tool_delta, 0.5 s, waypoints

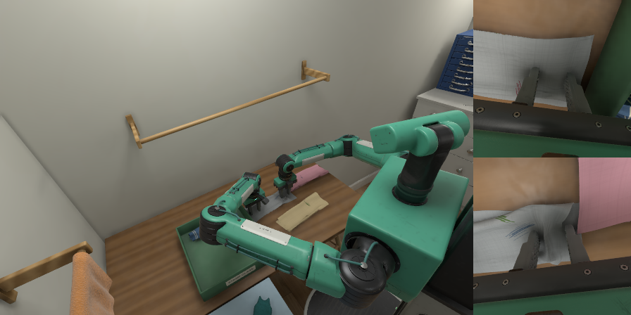R 137 935 886, -2 100 0, 89 2 46, 36. L -29 935 790, 0 100 1, -89 0 -46, 36. Base. Camera 1730, -8 60 80, 99 13 0

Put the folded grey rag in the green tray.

R500500496499500499499 L500501497500500500501 B500500500
